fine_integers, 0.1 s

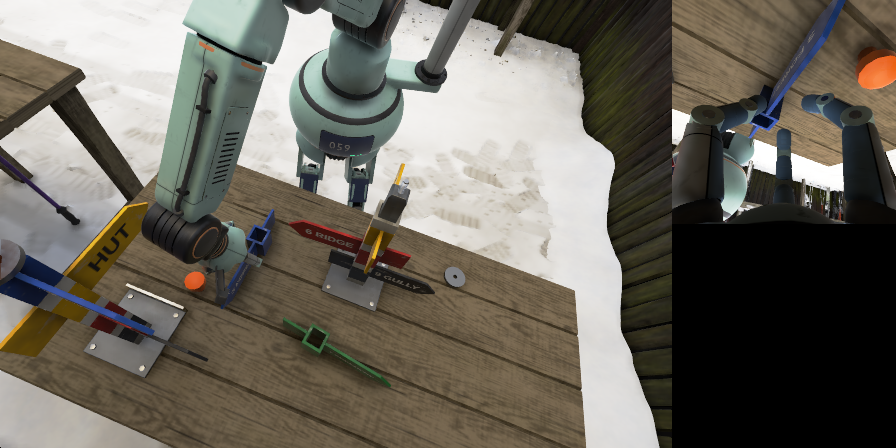R 401 -236 103, -29 9 -95, -33 -95 1, 43, tips 0 -29 147, 26 15 147, -26 15 147. Base. Camera 674 -98 727, -51 10 -86, -1 99 13
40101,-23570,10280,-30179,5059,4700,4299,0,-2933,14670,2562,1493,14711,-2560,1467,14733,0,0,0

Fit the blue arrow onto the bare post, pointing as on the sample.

39402,-23172,8179,-30189,5058,4679,2678,0,-2033,14370,1362,793,14211,-1260,766,14233,-1,0,0
